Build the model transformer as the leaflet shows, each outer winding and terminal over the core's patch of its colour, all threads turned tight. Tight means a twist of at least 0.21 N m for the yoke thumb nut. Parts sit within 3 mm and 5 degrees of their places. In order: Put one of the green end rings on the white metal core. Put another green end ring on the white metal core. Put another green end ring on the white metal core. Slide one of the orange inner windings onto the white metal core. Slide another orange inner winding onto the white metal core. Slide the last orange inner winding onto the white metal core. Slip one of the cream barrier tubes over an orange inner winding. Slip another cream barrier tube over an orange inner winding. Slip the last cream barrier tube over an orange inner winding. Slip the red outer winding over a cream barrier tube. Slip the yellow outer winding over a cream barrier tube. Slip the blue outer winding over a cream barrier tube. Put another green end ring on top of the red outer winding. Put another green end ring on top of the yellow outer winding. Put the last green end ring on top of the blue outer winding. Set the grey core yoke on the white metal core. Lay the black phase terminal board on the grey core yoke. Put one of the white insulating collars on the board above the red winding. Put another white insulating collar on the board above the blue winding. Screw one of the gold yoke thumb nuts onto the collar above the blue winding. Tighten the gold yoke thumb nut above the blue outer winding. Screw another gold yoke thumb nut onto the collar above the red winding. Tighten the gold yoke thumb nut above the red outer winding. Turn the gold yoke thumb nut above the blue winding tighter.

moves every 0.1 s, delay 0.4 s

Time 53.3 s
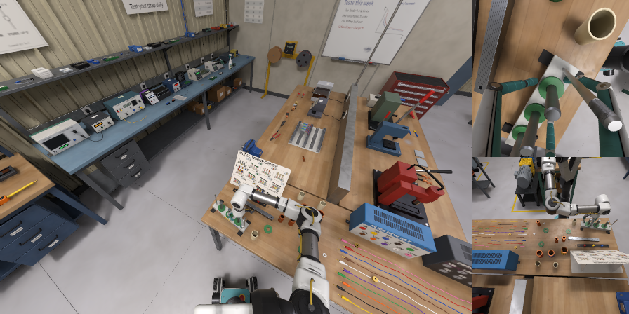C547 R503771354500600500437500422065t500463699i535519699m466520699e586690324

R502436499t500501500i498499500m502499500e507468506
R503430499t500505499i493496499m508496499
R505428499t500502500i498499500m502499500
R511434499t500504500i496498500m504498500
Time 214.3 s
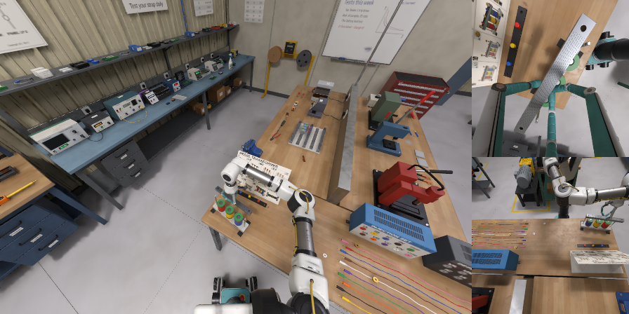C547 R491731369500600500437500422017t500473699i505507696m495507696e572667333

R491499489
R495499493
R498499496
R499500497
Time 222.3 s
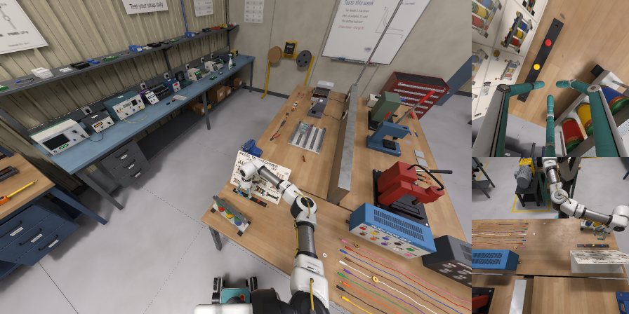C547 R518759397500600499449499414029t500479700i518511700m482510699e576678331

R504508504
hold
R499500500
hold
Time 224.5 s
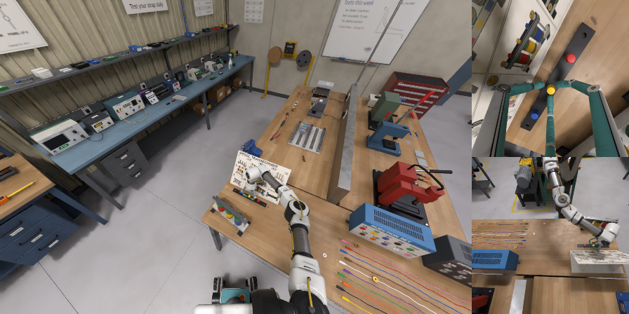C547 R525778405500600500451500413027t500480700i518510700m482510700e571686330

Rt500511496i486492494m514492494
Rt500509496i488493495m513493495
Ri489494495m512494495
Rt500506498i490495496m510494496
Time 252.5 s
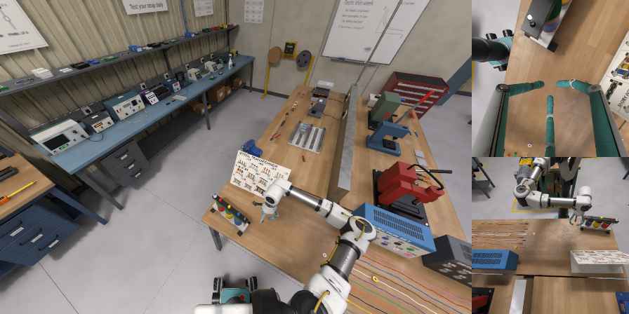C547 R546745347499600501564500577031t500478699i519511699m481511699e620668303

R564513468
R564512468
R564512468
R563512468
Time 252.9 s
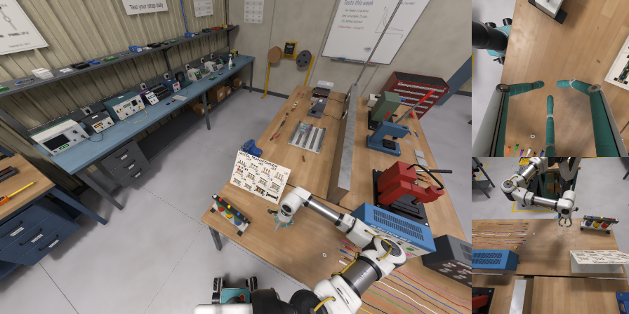C547 R566750337499600501564500577031t500478699i519511699m481511699e633667283

R563512468
R563513468
R564514469
R563516469e501488451
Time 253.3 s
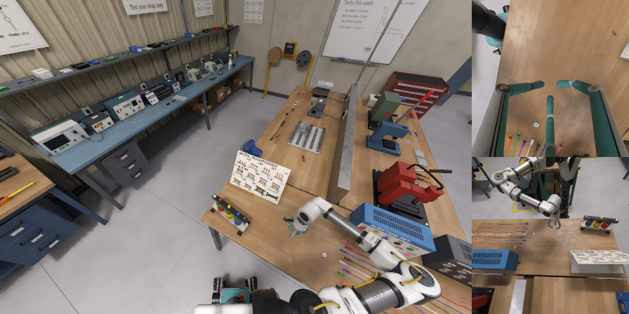C547 R586754328499600500564500577031t500478699i519511699m481511699e640664262

R562519470
R560522470
R556526471
R549526475
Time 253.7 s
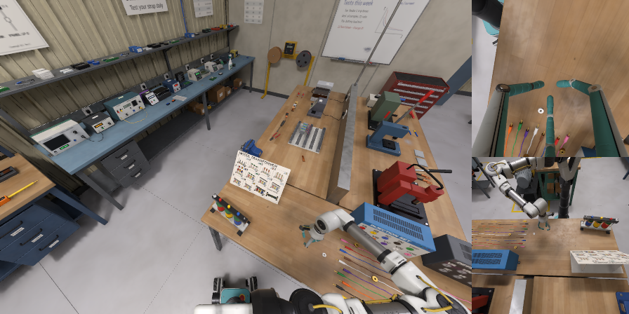C547 R606759319499600500564500577031t500478699i519511699m481511699e642658244

R539525480
R526520486500500499500
R516514492
hold
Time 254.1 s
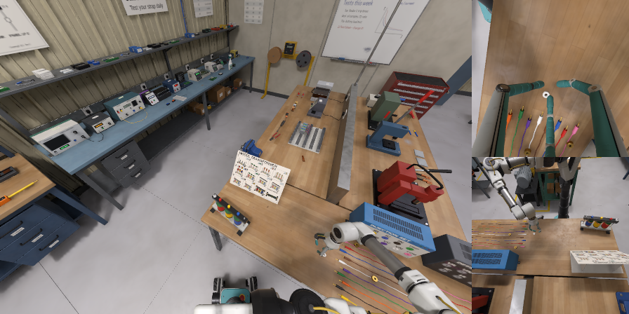C547 R625766310499600500564500577031t500478699i519511699m481511699e641655232

R502502498
R499500499
hold
hold
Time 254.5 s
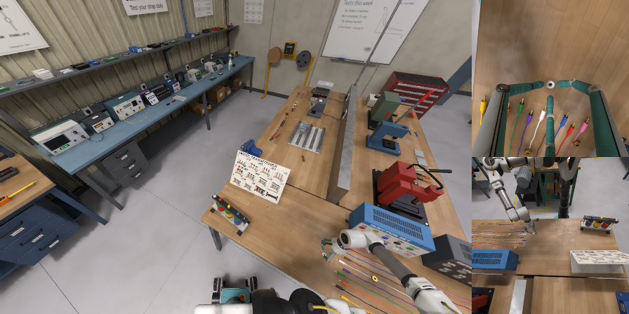C547 R634773306500600500564500577031t500478699i519511699m481511699e641654229

hold
hold
R498498500
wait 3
R498501500
R498504500
R498510499
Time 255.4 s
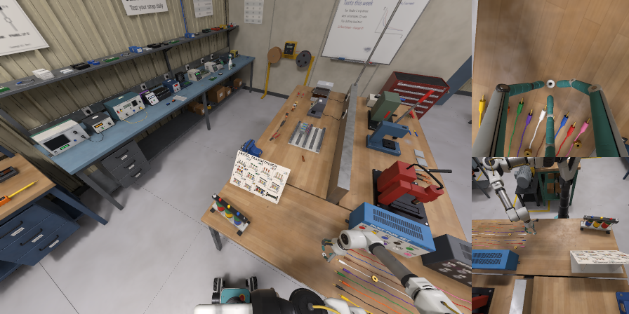C547 R634773306500600500564500577031t500478699i519511699m481511699e641654229

R499514499
R499516499
R499515499
R499511499
R499507500
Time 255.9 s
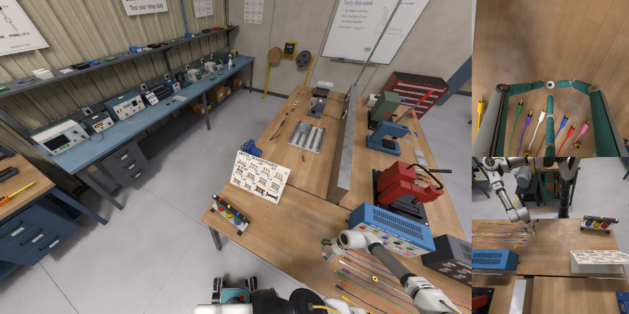C547 R634774306500600500564500577031t500478699i519511699m481511699e641654230

hold
hold
hold
R498499499t500503500i498499500m502499500
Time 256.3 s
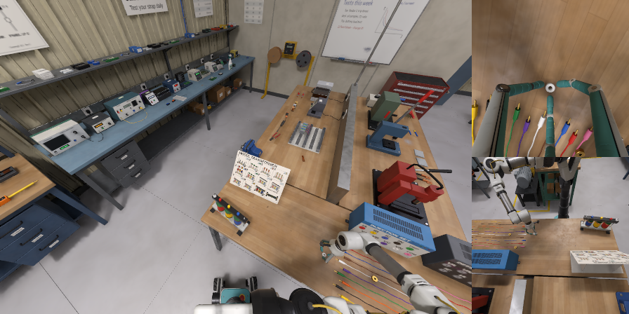C547 R634780306500600500564500577031t500478699i519511699m481511699e641655233

Rt500508500i493496500m507497500
Rt500501500i499500500m501500500
Rt500505498i493496498m507496498
Rt500507498i491495497m509495497
hold
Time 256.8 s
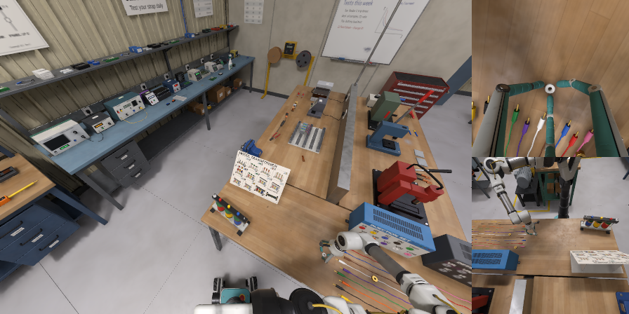C547 R634781306500600500564500577030t500479699i519511699m481511699e642655233

hold
hold
R499496499m507495498
R498493500
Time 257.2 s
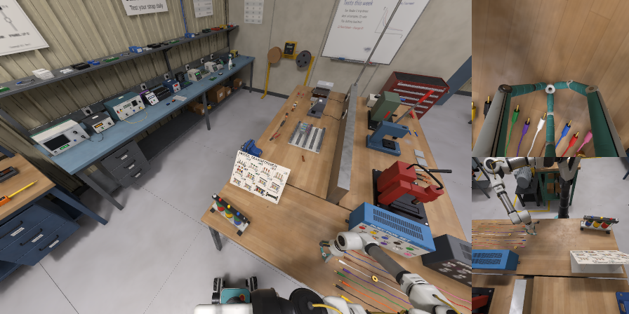C547 R634781306500600500564500577017t500485698i513507698m487508698e641655233

R493486501
R486478504
R474469507
R464462511e500501497
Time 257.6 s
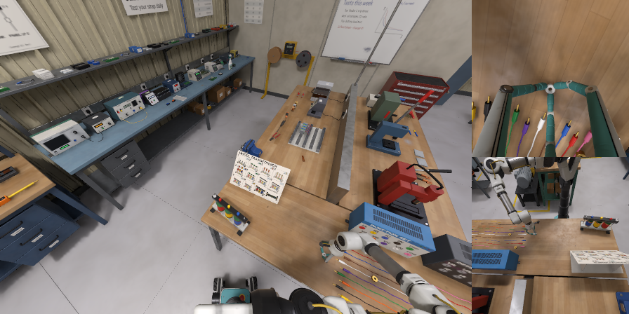C547 R634780306500600500564500577017t500485699i513507698m487508698e641655233

R453459514
R447460517
R442464518
R439468519
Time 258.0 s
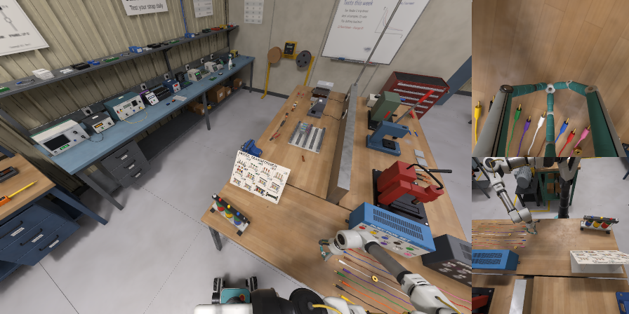C547 R631775307500600500564500577016t500485699i513507698m487508699e641654232

R436472520
R435476521
R434478521
R433479521i493498498
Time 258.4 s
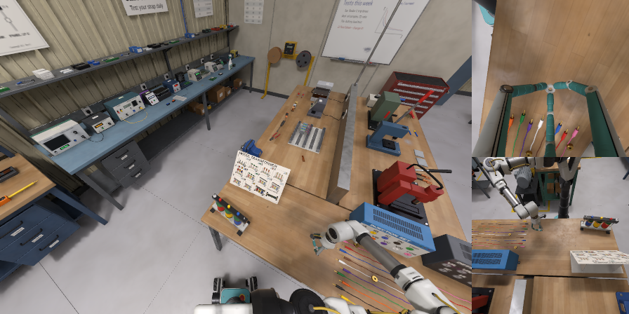C547 R616763312500600500564499577016t500485699i513507698m487508699e642656234

R433479521
R433480521
R433480521e485510562
R433480521
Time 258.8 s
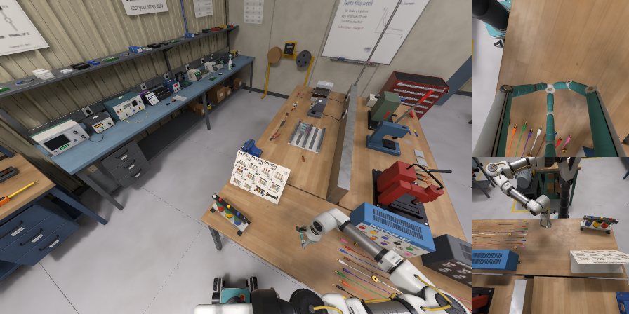C547 R596755319500600500564500577016t500485699i513507698m487508699e642659247

R433479520i494496498m508496497
R433479520
R432479520
R432479521
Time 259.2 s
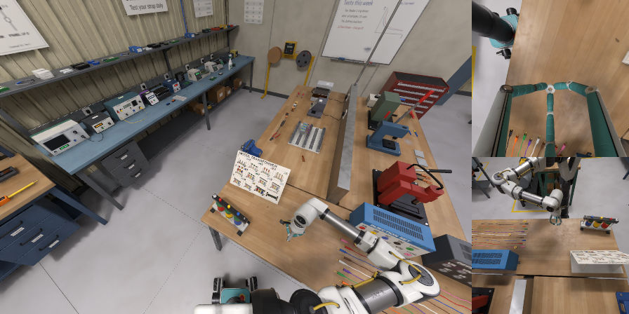C547 R575749326500600500564500577016t500486699i512508698m487507699e639664266

R433480520e459499560
R433480521
R433480520
R435481519
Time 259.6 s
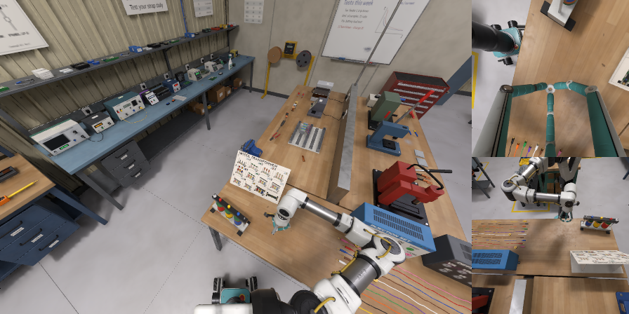C547 R555743332500600500564500577016t500486699i513507698m487508699e630666288

R441484518
R449488515
R463493510
R475497506
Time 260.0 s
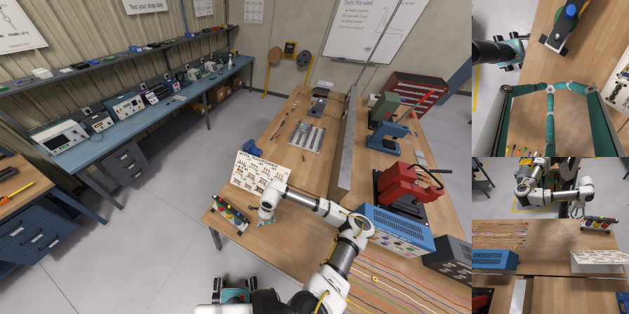C547 R534737339500600500564500577016t500486699i513507698m487508699e616666307

hold
hold
hold
hold
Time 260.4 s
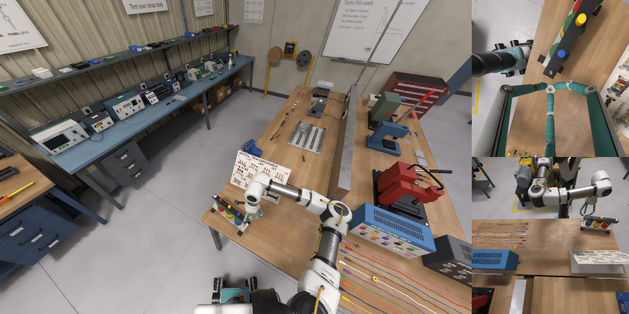C547 R518733345501600500564500577016t500486699i513507698m487508699e601665321

hold
hold
hold
R499500498
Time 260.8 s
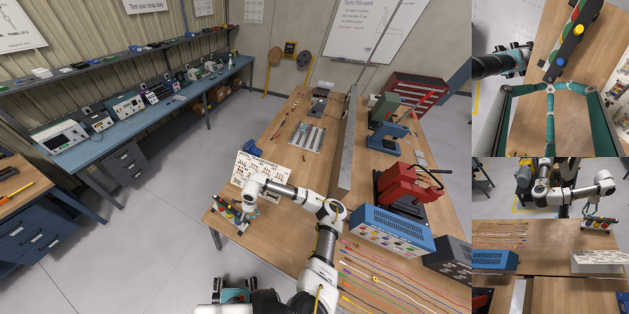C547 R516733345500600500564500577016t500486699i513507698m487508699e600665321

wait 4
R497499499
R496500499
R494501500
R493502500
R493501500
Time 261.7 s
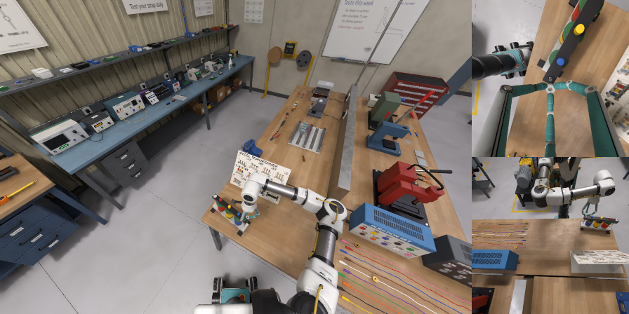C547 R516734345500600500564500577016t500486699i513507698m487508699e600666321

R493501500
R493501500
R493502500
R495503500
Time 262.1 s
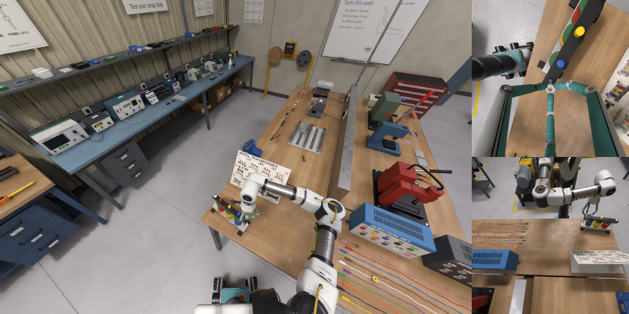C547 R514734345500600500564500577016t500486699i513507698m487508699e599666322

R497504499i494498498m508497497
R498504499
R499504499
hold
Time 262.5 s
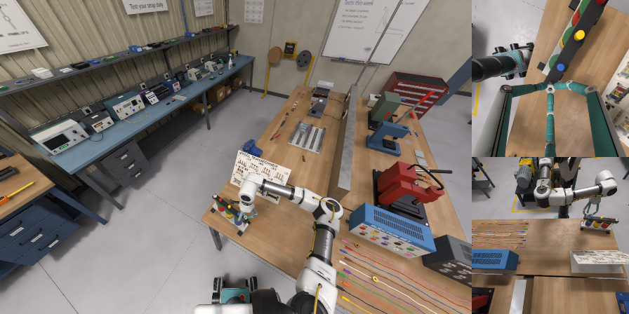C547 R512735346500600500564500577016t500486699i513507698m487508699e598666323

R499502499
R499503498
R499505498
R499506498
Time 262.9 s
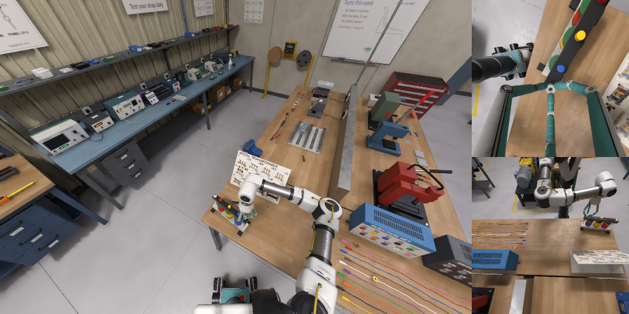C547 R512736346500600500564500577016t500486699i513508698m488509698e597667323

R499506499
R499506499m507495497
R499506499
R499506499
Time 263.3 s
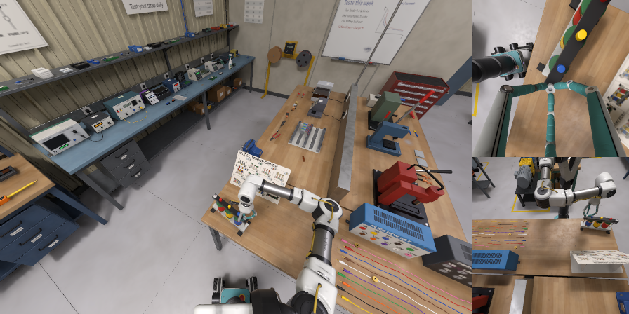C547 R512738346500600500564500577016t500486699i513508698m488509698e597668323

R499506499
R499506499
R499506499
hold
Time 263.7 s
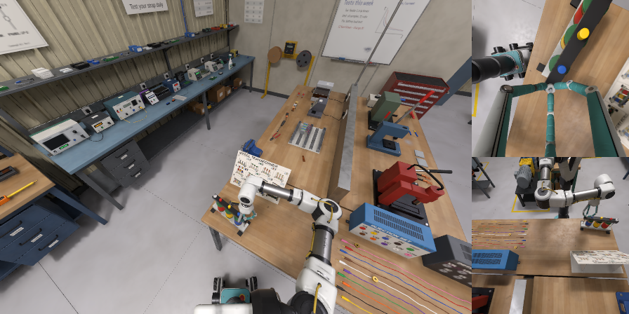C547 R512740346500600500564500577016t500486699i513508698m487508698e597669323

hold
hold
Rt500504499i495498499m506497499
Rt500501500i498499500m502499500
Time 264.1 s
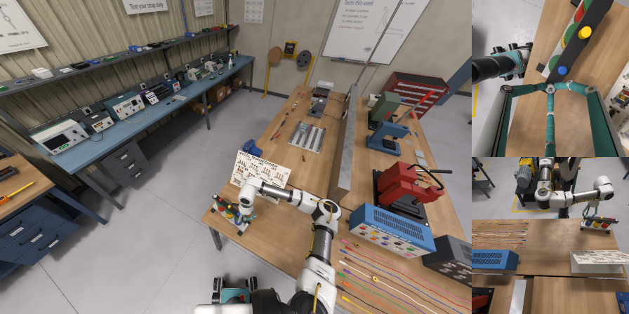C547 R512742346500600500564500577016t500486699i513508698m487508698e597670323

Rt500499500i501500500m499500500
Rt500499500i501501500m499500500
Rt500498500i502501500m498501500
Rt500498500i502502500m498501500
Rt500496500i504502500m497502500
